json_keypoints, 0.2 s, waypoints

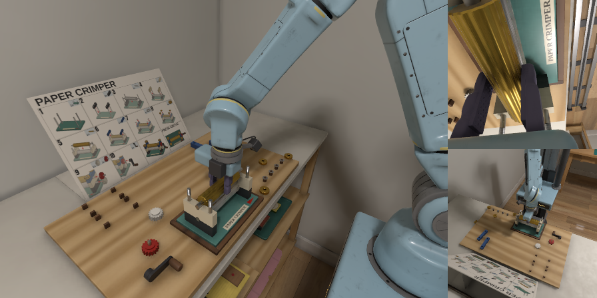R 455 122 904, 0 1 -100, -100 -1 0, 31. Camera 207 479 1277, 50 -69 -52, -81 -59 2
{"arm": {"points": [454.9, 121.1, 1023.7, 480.1, 122.1, 903.7, 429.4, 121.8, 903.8]}}

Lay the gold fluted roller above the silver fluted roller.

{"arm": {"points": [454.0, 121.4, 1019.9, 464.3, 122.3, 900.0, 444.3, 122.2, 899.9]}}
